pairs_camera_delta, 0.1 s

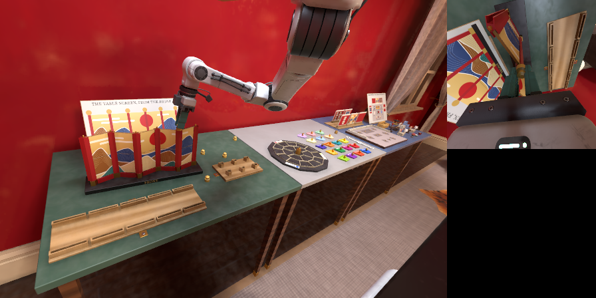R -178 -100 838, -31 87 38, 45 48 -75, 18. Base. Camera 570, 13 -87 -47

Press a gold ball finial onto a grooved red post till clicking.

position x=+0 y=+0 z=+0 rotation rx=-0.1 ry=+0.0 rz=-0.1 grip=+13 | base forward=+0 left=+0 turn_left=+0.0
